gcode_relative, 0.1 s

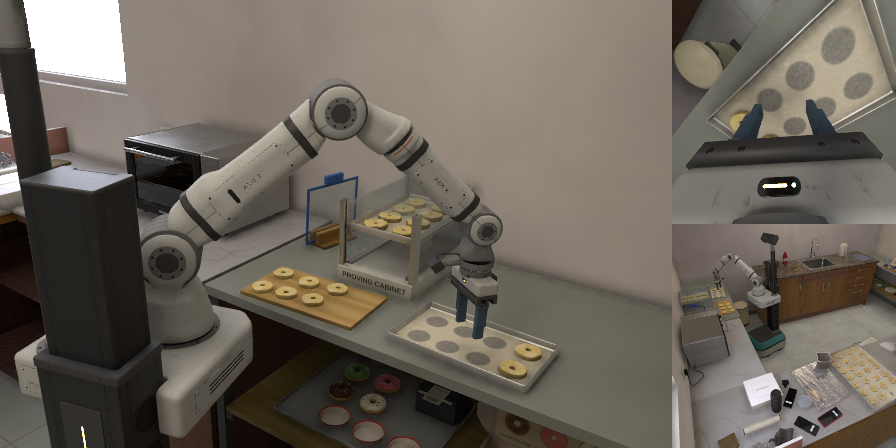R 344 -525 72, 0 1 -100, 79 61 0, 62. Base. Camera -822 -640 719, 88 31 -35, 34 -94 2

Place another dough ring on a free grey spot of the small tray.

G91 G1 X9.5 Y22.0 Z0.8 A0.0 B0.2 C1.3 S62.1
